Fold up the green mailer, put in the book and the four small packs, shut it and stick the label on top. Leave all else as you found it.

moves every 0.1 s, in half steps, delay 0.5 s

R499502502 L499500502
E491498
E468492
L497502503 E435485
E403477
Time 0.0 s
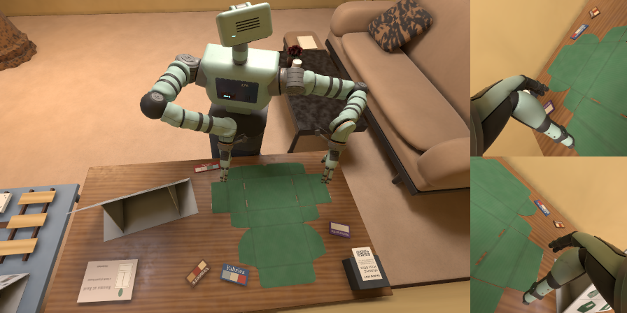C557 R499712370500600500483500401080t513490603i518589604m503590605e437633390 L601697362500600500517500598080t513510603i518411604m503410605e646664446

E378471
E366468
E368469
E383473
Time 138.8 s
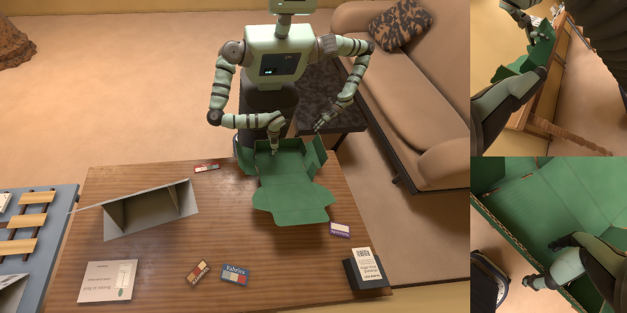C557 R559740424494591542511542410071t524505604i518588605m504591606e485696435 L637745464485598485572521566034t545422558i522380582m504371585e688668538

Le493506514
Le472534539
Le451558554
Le439566555
Le434568547
Le428568540
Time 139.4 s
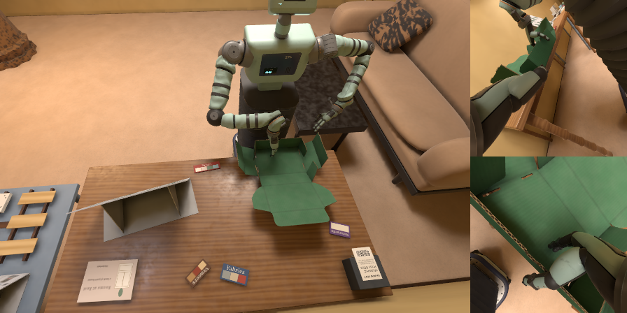C557 R559740424494591542511542410071t524505604i518588605m504591606e484696435 L637745464485598485572521566034t545422558i522380582m504371585e687669540

Le422570528
Le417568518
Le416566506
Le416562496
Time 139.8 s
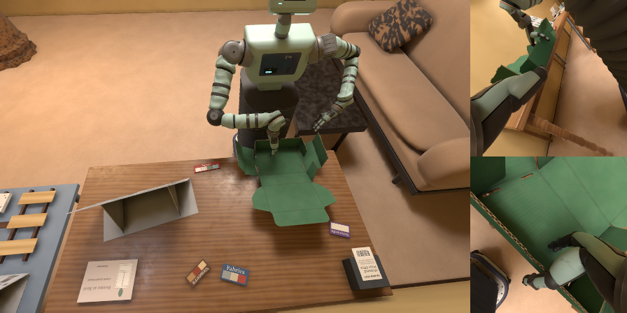C557 R559740425494591542511542410071t524505604i518588605m504591606e484696435 L637744464485598485572521566034t545422558i522380582m504371585e674684551

L500504498e444540493
Le482512495
hold
hold
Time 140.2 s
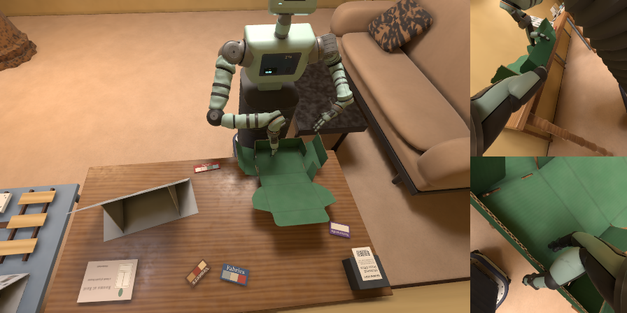C557 R559740425494591542511542410071t524506604i518588605m504591606e485696435 L637744464485598485572522566034t545422558i522380582m504371585e655700555

hold
L504492466510490508500t508507506i498521516m500530519
L507482434521482515500t515523520i496540523m500546520
L510480424523480515500t507543536i496531519m500538514
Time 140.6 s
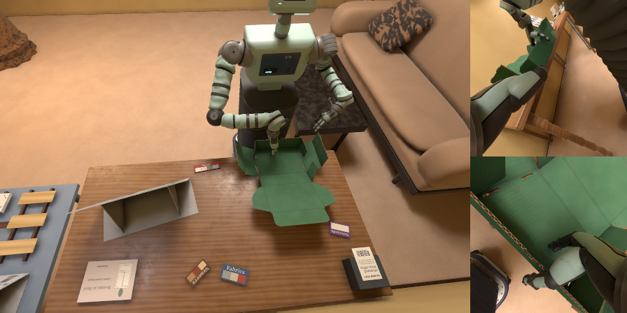C557 R559740425494591542511542410071t525506604i518588605m504591606e485696435 L637745464485598485572521566034t545422558i522380582m504371585e647705554

L512480424523480515500t480565541i497513508m500516503e556508425
L512480426523480517500t458567528i499502502m499500500e550504422
L510480428521478517500i500499500m500497500e548498424
L512480428521478515500t476527500e544494426
L512480428521480515500t491512498e538490424
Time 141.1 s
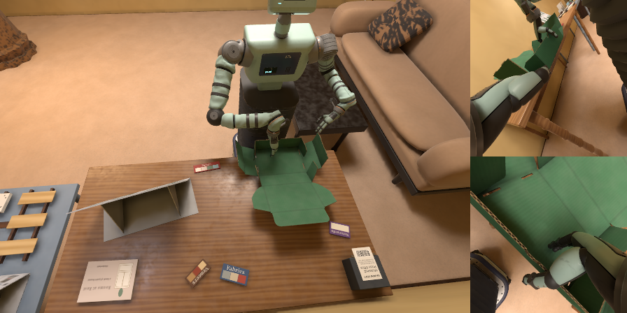C557 R559740425494591542511542410071t525506604i518588605m504591606e485696435 L638741454477597495563518576017t558441576i519411602m504410605e657707543

L510482430521480517500t494505498i500499500e532488426
L507486434521480517500t496502499e525488431
L507488438521480517500e519488435
L505492442521480517500e513488441
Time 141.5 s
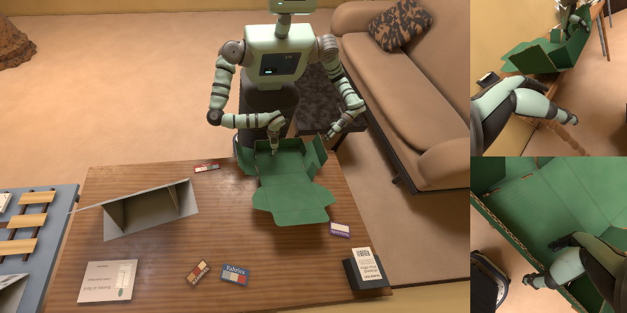C557 R559740425494591542511542410071t525506604i518588605m504591606e484696435 L641736438465593508548511587080t519505605i518412604m504410605e668708525

L503494444521480519500e509490444
L503494446521482519500
L501496450521482519500
L498498452519480519500
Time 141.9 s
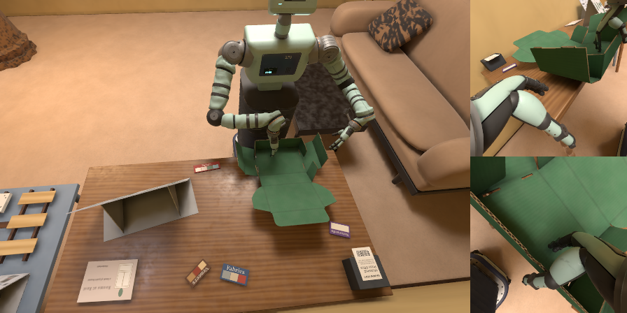C557 R559740424494591542511542410071t525506604i518588605m504590606e484696435 L643732424451585517533500594080t513511603i518410604m504410605e673705509

L500498452519480519500
L500500452521482519500
L498500452521482519500
L498500452519482519500
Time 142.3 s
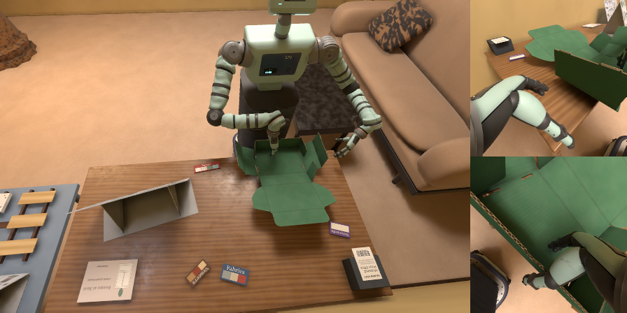C557 R559740424494591542511542410071t525506604i518588605m504590606e484696435 L643730413437575523522489597080t513511603i518411604m504410605e674703497

L495504450519482521500
L487512447515484521500
L468534450499494514500
L452554460484504505500
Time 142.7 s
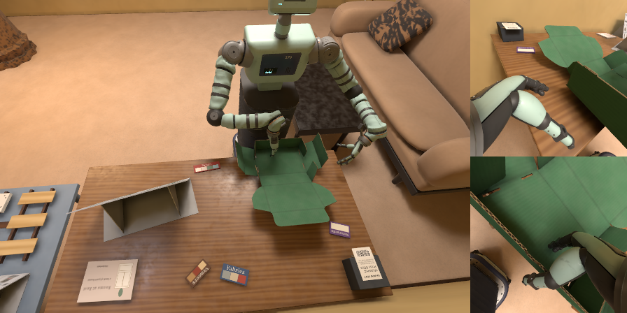C557 R559740424494591542511542410071t525505604i518588605m504590606e484696435 L642729403423560524511476596080t513511603i518411604m504410605e673701486

L441564469474510499500
L445562477470512494500
L467538486480508497500
L488514495494502498500
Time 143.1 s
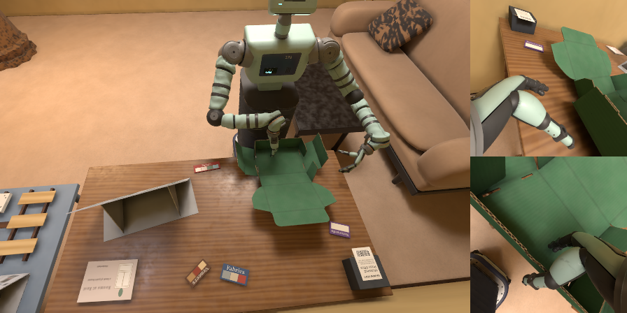C557 R559740424494591542511542410071t525505604i518588605m504590606e484696435 L640730392413544521505465594080t513511603i518411604m504410605e667702475

hold
hold
hold
L500504498
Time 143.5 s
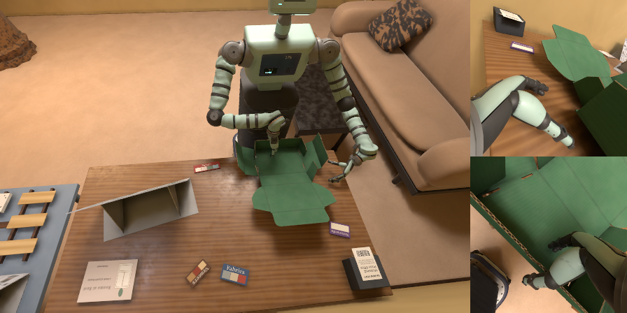C557 R559740424494591542511542410071t525505604i518588605m504590606e485696435 L628742385414547520513483598080t513511603i518411604m504410605e656707469

L484504497500502500500
L456504494500506500500
L438504489502510500500
L432504489502512500500
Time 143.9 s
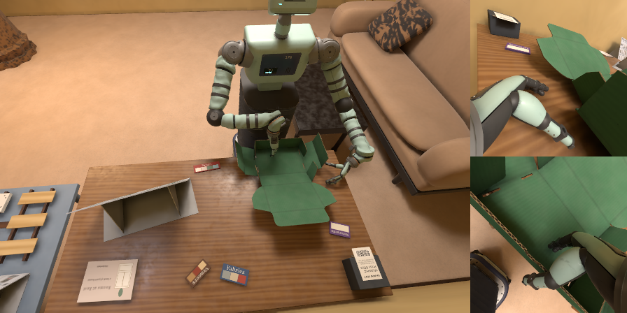C557 R559740424494591542511542410071t525505604i518588605m504590606e484696435 L628742385414548519513484598080t513511603i518411604m504410605e656707470

L432502491502512500500
L432502493502510500500
L448496507498514500500
L474486533496522500500
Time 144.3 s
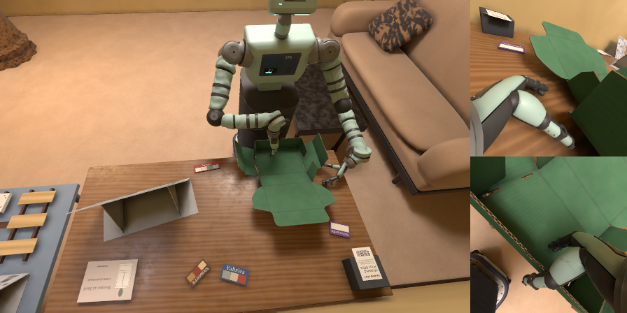C557 R559740424494591542511542410071t525505604i518588605m504590606e484696435 L618743384415548524518483597080t513511603i518411604m504410605e653707467

L489482552498518508500t502499500
L495484556501504520500t503499500
L494488546509494526500i501502501
L493492528519486525500t504499500
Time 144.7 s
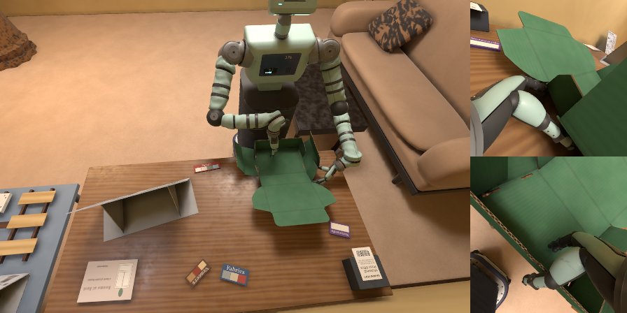C557 R559740424494591542511542410070t525505604i518588605m504590606e485696435 L607742384418548531526483595080t511511603i517410604m504410605e648707464

L491496514523480519500t504499501i500505502
L492498508525478517500i500506502e494516532
L492498504527478515500t503500500i500506502
L492498502529480511500t502501499
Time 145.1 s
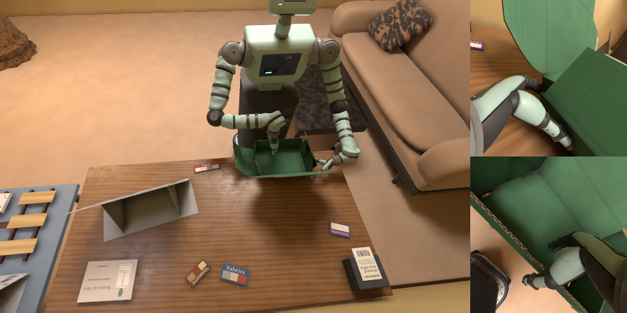C557 R559740424494591542511542410070t525506604i518588605m504590606e484696435 L605737395413535535532484593080t512511602i518407603m504410605e651712473

L492496500532482508500t502502498i499505502m499502501
L490494499532482504500t503502498
L488494499530480500500t502502499m499504501
L486496499526476493500t502501500
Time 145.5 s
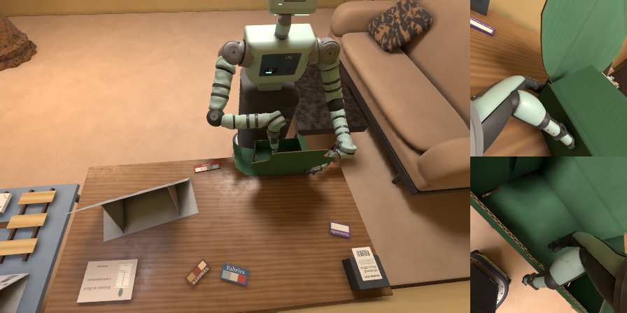C557 R559740424494591542511542410070t525506604i518588605m504590606e484696435 L603736396406519527521472594080t513511603i519410604m504409605e650715479

L482500501519472487500t499500500m500505501
L480502505509470482500i499503501
L480504507499470482500t497499501
L478506507493470482500t497498501m499505502e478520535
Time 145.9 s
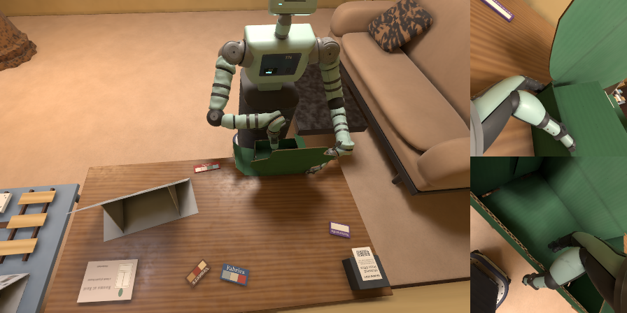C557 R559740424494591542511542410070t525506604i518588605m504590606e484696435 L601733396402512514506449586080t515515600i518412605m503408605e653715483

R496522504 L482506501493478484500t497498501i499503501
R496522498 L488504493496490492500t497498500
R498522492 L493504486t497498500m499504500
R499522488 L497506482t497498500
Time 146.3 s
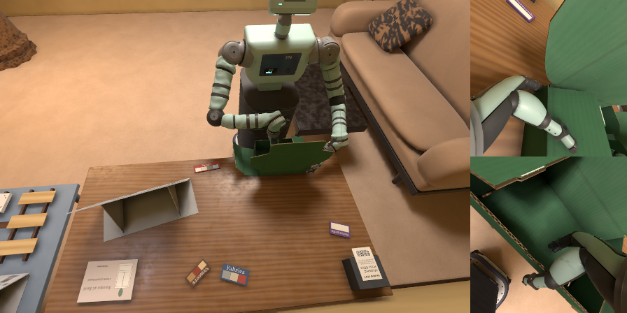C557 R559740424494591542511542410070t525506604i518588605m504590606e484696435 L598733396403522495484446582080t515516599i518412604m504409605e655716489

R499522486 L499506480m499501499
R499520482 L499506480m500497499
R499520480 L501506480t498498501i500501500
R497520480 L501506478m501497500
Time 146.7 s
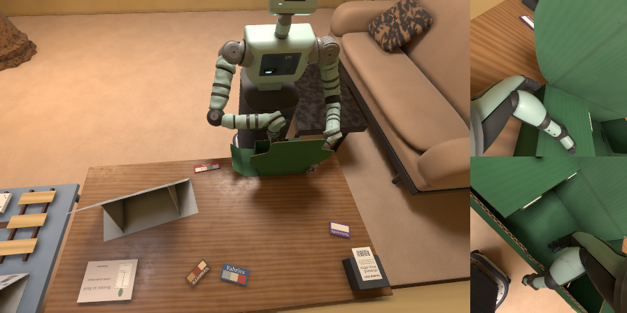C557 R559740423494590542511543410070t525504604i518588605m504586607e485696435 L597733394406529485472450582080t513516599i517411604m503413606e652718491

R497520484510502501500 L501506482
R497520490 Li501499500
R496520494 Li501498499
Li501497499
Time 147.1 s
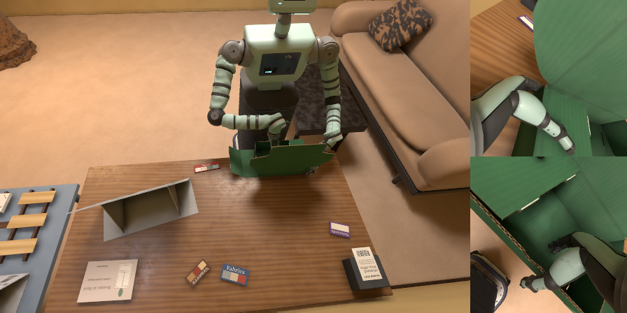C557 R560740421494590543511543410072t526501604i518588605m504584607e486696435 L597733391405529485472450582080t512516599i517413605m503412605e651717488

Lt499498501
L498506500i500497499
L498506504500502500500
L498506508
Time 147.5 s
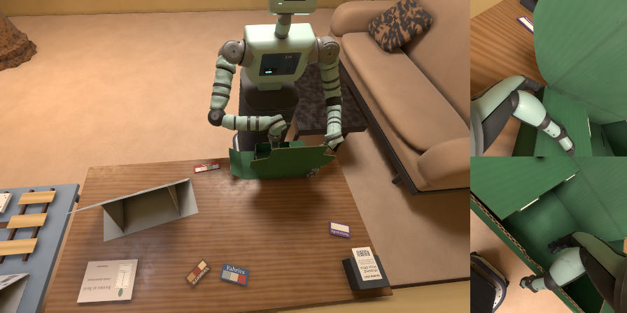C557 R560740419494590543511543410072t526501604i518588605m504584607e486695434 L597733389406529485472450582080t512516599i518413605m504411606e651717486

L497506510
L498506508
Li499503501
hold
Li498505502
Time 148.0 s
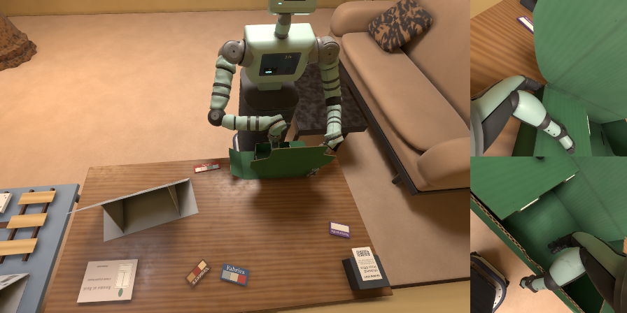C557 R560740419494590543511543410072t526501604i518588605m504584607e486695434 L597733390405529486472450582080t513515600i518409604m504411606e651717487

Lm499502500
R496498500508498500500t500504501i500501500m500504500 Li498505502
R496456504504494500500t500501500i500501500m500500501 Li497507502
R498424508496488496500t500497500m500497500
R499422514486480493500t500495500i500501500 Lt498498501
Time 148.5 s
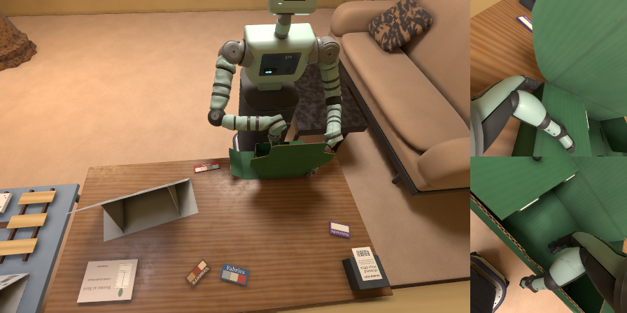C557 R560740419494590542511543410072t526501604i518588605m504584607e486695434 L597733391405529486473450582080t513514600i519408603m504409605e652717488

R499432516480476493500t495487499m500501498
R499438514476474493500t491487499m500503499e489476489 Lm500499500
R503446510478472495500t490491499m499504499e494482492 Lt498498500i501500500
R512456507484470497500t492497499m499503499 Li501499500
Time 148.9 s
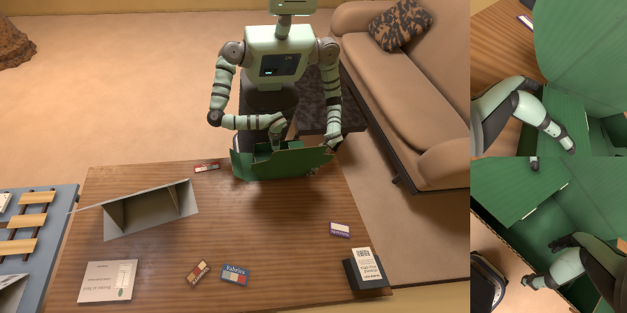C557 R560731419493591540516541410071t526503604i518588605m504586608e484691431 L597734391405529486472450582080t513517599i517414605m503411605e652717488

R520470503490466497500
R526484499496464500500m500501499 Lt498498501i501500499
R530494498500464502500t499500500 Li501501500
R534500496502464502500t499500500
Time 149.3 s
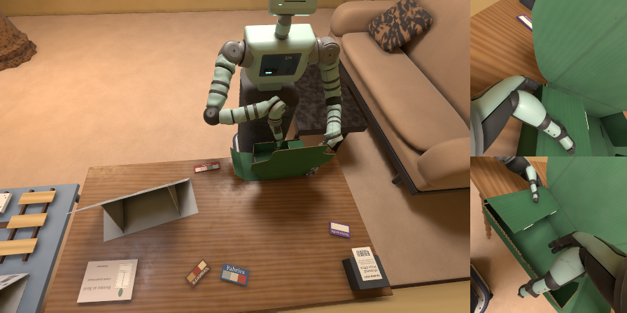C557 R560716421491597520538522410080t517489603i518589604m504588606e482686429 L597734391405529486472450582080t512516599i517413605m503410605e652717488

R536502494502464502500 Li500498500
R534502494502464504500
R534502496502464504500e534502496
R534502496502464502500e536504496
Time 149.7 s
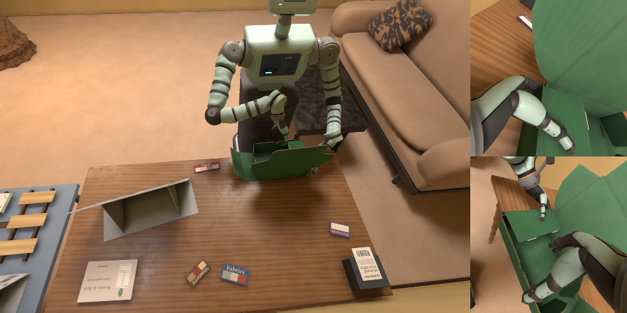C557 R565712421487598515559520422080t514489603i518589604m503589605e485685427 L597734391405529486472450582080t512516599i518413604m503410605e652717488

R534502496502464502500e536498494
R534502496502464502500e536494494
R534502496502466504500e538494496
R534502496502466504500
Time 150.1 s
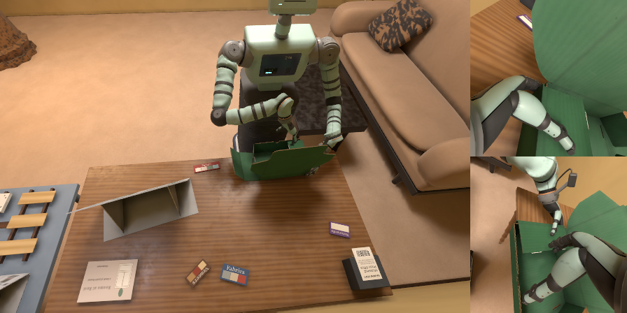C557 R574712419479597512580524444080t513490603i518589604m503589605e493685426 L597734391405529486472450582080t512516599i518411604m503410605e652717488

R534502496502464502500
R532502496502464502500
R534504496502464504500
R536510498502466508500
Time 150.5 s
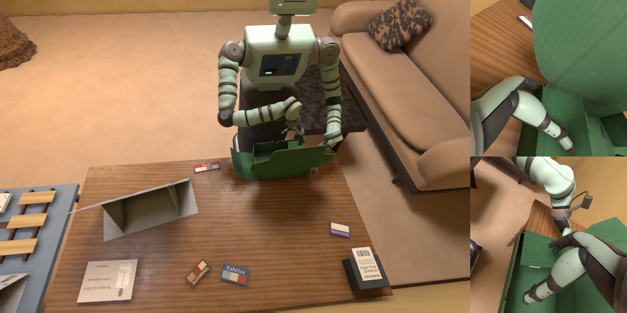C557 R581712418474596508590527466080t513490603i518589604m503589605e501685425 L597734391405529486472450582080t512516599i518411604m503410605e652717488

R540526498501472514500
R542550500499482524500
R528570503496490530500
R502584502496496532500
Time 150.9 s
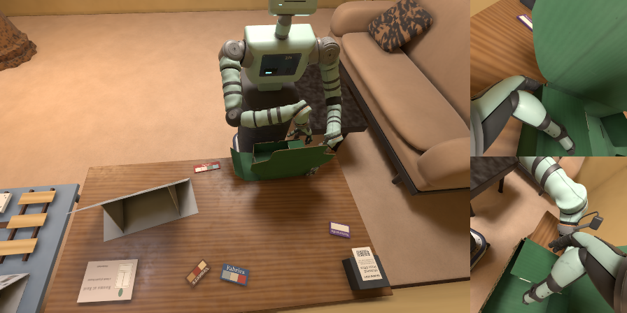C557 R589712416469595502595531493080t513490603i518589604m503589605e511683425 L597734391405529486472450582080t512516599i518411604m503410605e652717488

R488568499497500524500
R490532501
hold
R498502502498500500500
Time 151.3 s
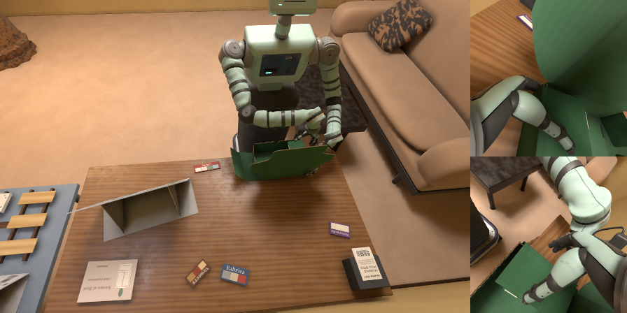C557 R597722416453588496588547508080t513490603i518589604m503589605e526681427 L597734391405529486472450582080t512516599i518411604m503410605e652717488

hold
hold
hold
hold
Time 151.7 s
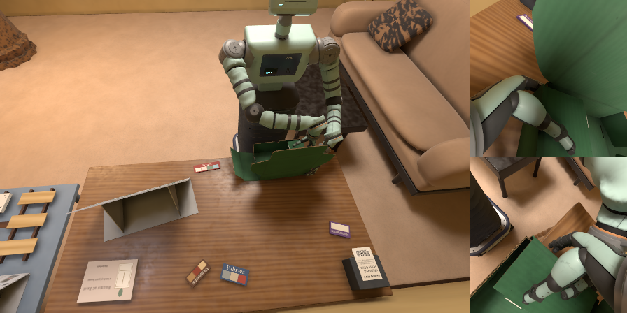C557 R595731416444583495582556507080t513490603i518589604m503589605e530682430 L597734391405529486472450582080t512516599i518411604m503410605e652717488

R492504506500494500500t500510501i500493501m500495500 L498502506500498502500
R486506509500490498500 L497502510500494504500
R490508505500492498500t500509501i500493500m500495500 L496502508498494502500
R498506504500496496500t500507500i500495500m500495500e498510504 L496504504498496498500
R502506504t500502500i500495500m500495500
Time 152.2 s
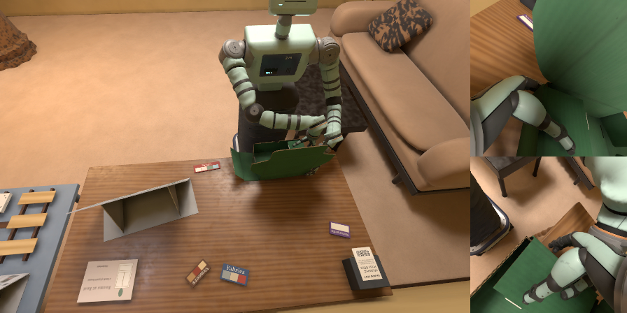C557 R595731416444582495582557507080t513490603i518589604m503589605e530682430 L597734391405529486472450582080t512516599i518411604m503410605e652717488

R500508502500500496500i500494500m500495500
R500508500500500492500i500494500m500495500 L498502502
R500510500503500488500i500494500m500495500
R498512502503500486500i500501500m500495500
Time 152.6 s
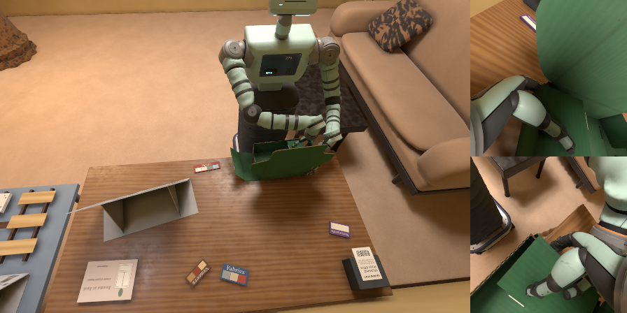C557 R594732417446584492583555512069t513499604i518580605m503583605e528684430 L597734392406528482470450581080t512515600i518411604m503410605e651718491

R498512502503500484500m500495500
R498512502503500482500m500495500
R498512502503500482500m500495500 Lt501497503
R498512500501500482500m500495500 Lt502497503
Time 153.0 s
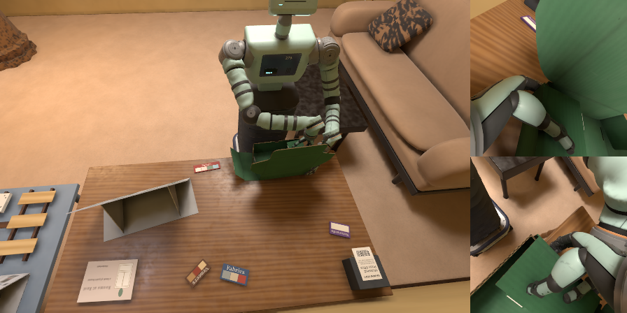C557 R594733417449586492585551512064t513499604i518574605m503578605e526687431 L597734392406528482470450581080t511515600i518411604m503410605e650719491

R498512500501500484500m500495500 Lt502497502i500500499
R498512500503500484500m500495500 Li499500500
R498512502503500484500m500495500 Li500499500
R498512502503500486500m500495500
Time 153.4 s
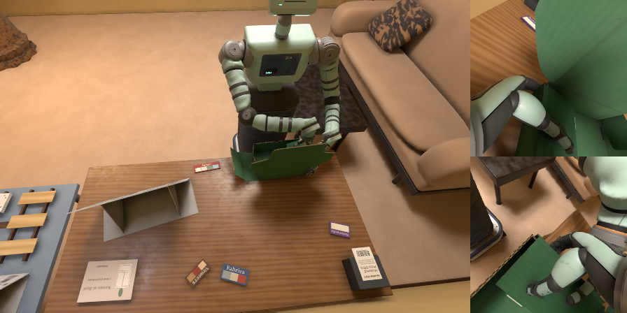C557 R595735417460591494591540513062t513499604i518576605m504572605e521691432 L596734392406528482470450581080t510514600i518411604m503410605e650719491

R500512502503500484500m500495500
R500510502503500482500m500495500
R498510502503500484500m500495500 Li500502501
R500510500503502486500m500495500 L500500500504506506500
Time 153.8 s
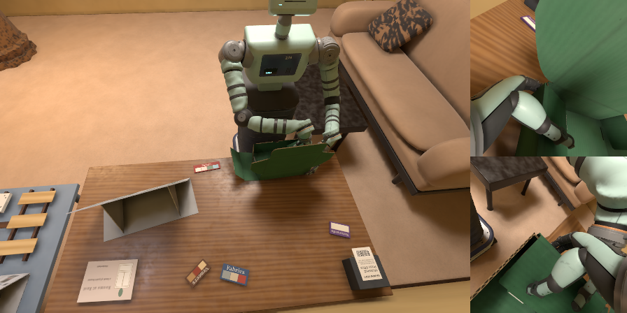C557 R595737417471596496595529514058t513500604i518576605m504566605e516695433 L596734392406528482470450581080t512510603i517411604m503410605e650719491

R502508502501502488500t500510501i499494501m500498500 L504500500507512510500
R502508502501500490500t500511501 L508500498507514512500
R502508502500500492500i500494500m500499499 L508498498507516512500
R504506502500500494500t500508500 L510500499505522516500
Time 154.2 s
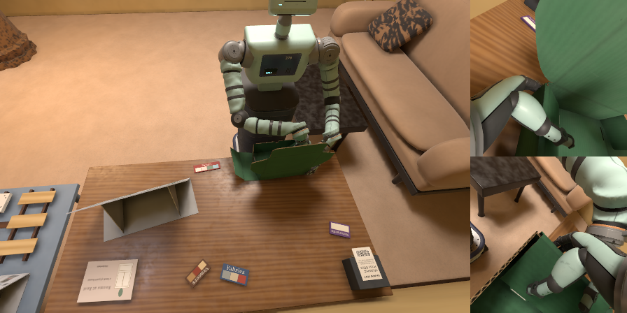C557 R596739417482598498597518514056t513500604i518576605m504560605e512699436 L597734392406528482470450581080t512510603i518410604m503410605e650719491

R504504502i500497499m500497499 L514502497501526518500
R506502502500500500500t500506500i500497500m500496500 L512502499499520514500i500499500m500501500
R506500502500500506500t500506500i500497500m500495500 L506502500498512508500
R506498504499500510500t500508499i500496500m500494499
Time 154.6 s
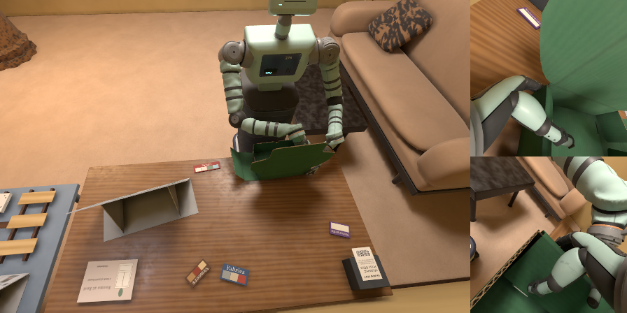C557 R597740417490599498599510514047t513505605i517571606m504558605e511701438 L598733392403521492481444581080t512510603i518411604m503410605e654715486

R506498502497500512500t500510499i500496499
R506496502497500514500t500512499i500495499m500493498
R504496502497500512500t500512499i500494499m500491498
R504496502497500512500t500512499i500494500m500490498
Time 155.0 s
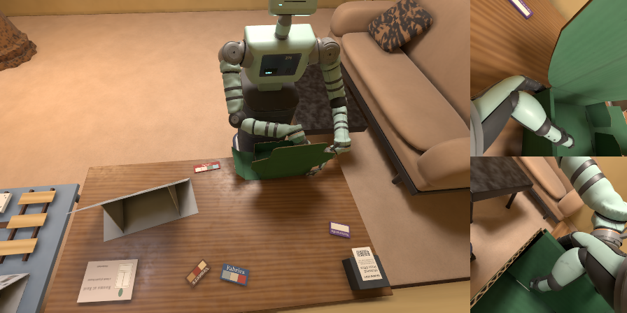C557 R598740417491600499599509514041t513508605i518567605m504556605e512701437 L600733392401510508500442581080t512510603i518412604m503410605e655714481

R504496502497500512500t500512498i500494499m500489497
Rt501513497i500494499m501489496
R500500502500500502500t501514497i500494499m501489497
Rt501514497i500495499
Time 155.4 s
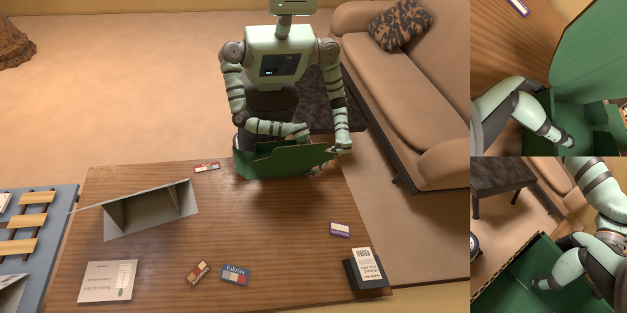C557 R600739417481598497597519514033t513513604i518562604m503555605e517697435 L600733392401509509502442582080t512510603i518412605m503410605e655714481

Rt500515497i500496499m500488496
Rt500518496i500495499m500487495
Rt500520495i500494499m501486494
Rt500521494i500494498m502485493
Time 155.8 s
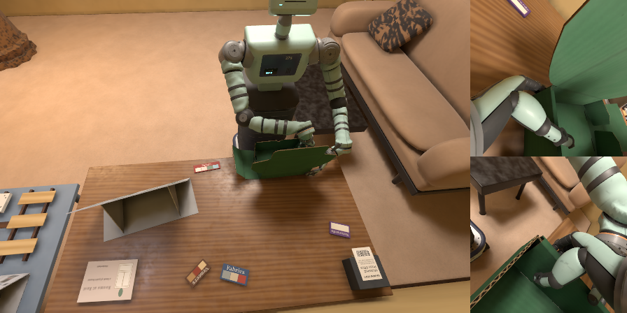C557 R600738417475597496596525514021t513518604i518554604m503550605e520695435 L601733392401509509502442582080t512510603i518412605m503410605e655714481

Rt500522493i499493498m501485493
R496502502t499524493m499484493 L498500504
R496502504 L498498506
Rt500526491i500493497m503485492
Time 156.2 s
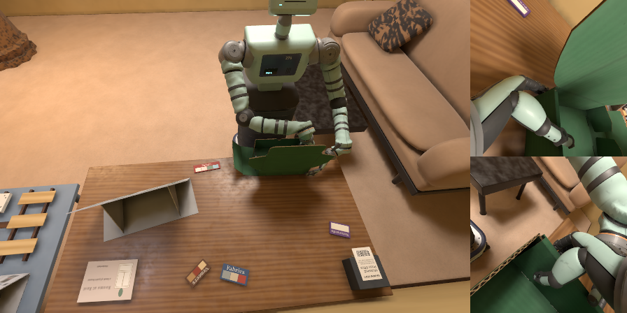C557 R600738417475597496596525514018t514519604i518551603m502549606e520695435 L600733392401509509502442582080t512510603i518412605m503410605e655714481

R498500502t499527491i500491497m504485492
hold
Rt496529489 L498502502
Rt497530489i500491496m500483491
